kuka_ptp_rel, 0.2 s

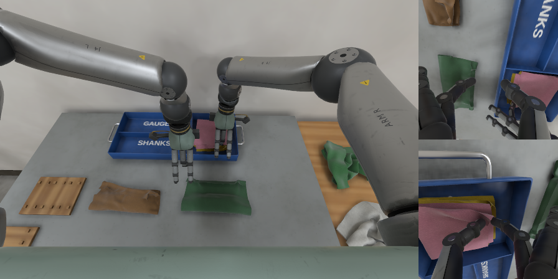R joints 91 7 -117 65 -67 26 -32, 565 -47 53, -21 10 -97, -98 -3 21, 8, tips 0 -14 145, 23 103 129, 0 12 147, -23 98 134. L joints 108 21 -119 113 -63 8 0, 452 82 125, -2 0 -100, 100 1 -2, 46, tips 0 33 145, 23 -103 129, 0 -31 147, -23 -103 129. Torso joints 813. Base. Head 0 54. Camera 129 0 669, 58 0 -82, 0 -100 0

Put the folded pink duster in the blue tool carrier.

R: PTP_REL {A1 -0.42, A2 0.05, A3 -0.11, A4 -0.10, A5 0.29, A6 -0.28, A7 -0.07}
R: GRIP(8.6)
L: GRIP(45.9)
